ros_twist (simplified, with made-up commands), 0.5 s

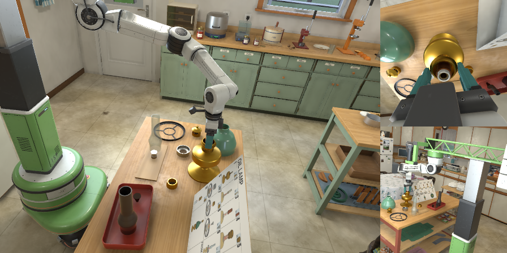R 875 -230 188, 1 1 -100, -6 -100 -1, 68. Base. Camera 782 -1097 840, 0 83 -56, 99 6 9

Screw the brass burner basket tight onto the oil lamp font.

twist: {linear: {x: 0.000, y: 0.001, z: -0.001}, angular: {x: -0.01, y: 0.00, z: 2.06}}
gripper: {position: 0.068}
cmd_vel: {linear: {x: 0.000, y: 0.000}, angular: {z: 0.000}}
